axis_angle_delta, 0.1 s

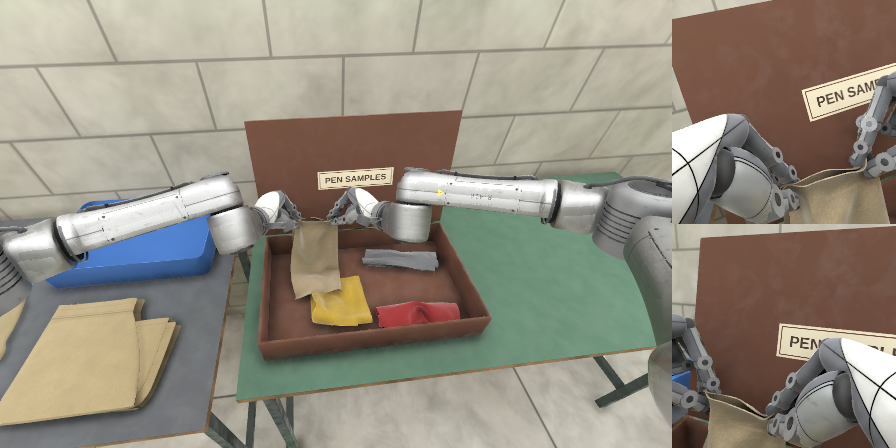R 696 -73 997, 27 59 -77, 95 0 33, 0, tips 17 40 135, 26 53 135, 7 53 135, -11 47 60. L 697 28 997, 30 -41 -86, -94 1 -33, 0, tips 17 -42 135, 27 -54 136, 4 -52 135, -11 -47 60. Base. Camera 136 -10 1511, 72 -9 -69, -12 -99 0

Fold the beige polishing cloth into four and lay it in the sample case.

right position: 0.4 -0.1 -1.7; rotation: -0.12 -0.99 0.00 1.9; thumb: 0.2 2.0 -0.7; index: -0.3 -1.0 -0.4; middle: -0.2 -0.7 -0.4; ring: 0.0 -0.1 0.0
left position: 0.6 -0.1 -1.6; rotation: -0.12 -0.99 0.00 1.9; thumb: 0.3 -2.2 -0.8; index: -0.5 1.2 -0.5; middle: 0.1 0.9 -0.6; ring: 0.0 0.0 0.0
base: 0.0 0.0 0.0
